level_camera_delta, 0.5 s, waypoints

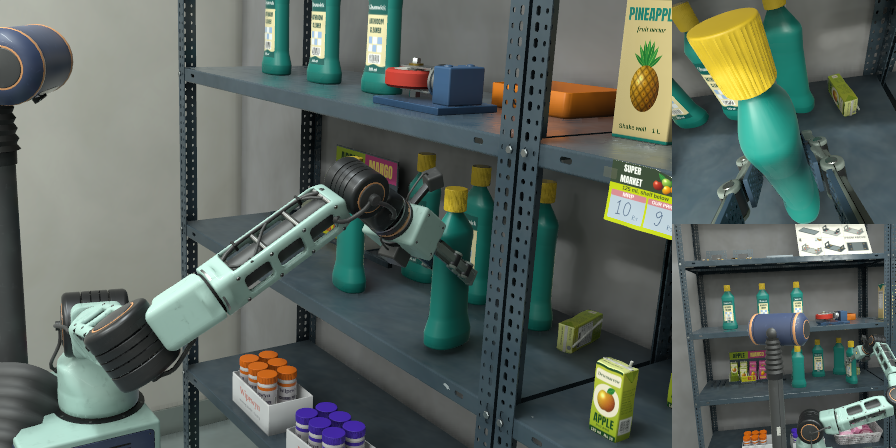R 195 400 1270, 57 57 59, 72 0 -70, 43. Base. Camera 532, 1 25 97, 100 -3 0

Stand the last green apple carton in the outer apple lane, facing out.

R499508503500500500530 B500500500
